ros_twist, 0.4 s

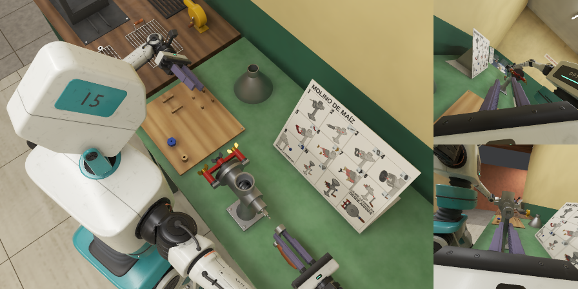R 258 -406 955, 26 97 0, 97 -26 0, 13. L 504 109 998, -26 -97 0, -67 18 72, 32. Base. Camera -42 -536 2096, 33 36 -88, 62 -78 -9

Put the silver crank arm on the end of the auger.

right_twist: {linear: {x: 0.011, y: 0.052, z: 0.001}, angular: {x: 0.01, y: -0.01, z: 0.00}}
right_gripper: {position: 0.000}
left_twist: {linear: {x: 0.000, y: 0.000, z: 0.000}, angular: {x: 0.00, y: 0.00, z: 0.00}}
left_gripper: {position: 0.032}
cmd_vel: {linear: {x: 0.000, y: 0.000}, angular: {z: 0.000}}
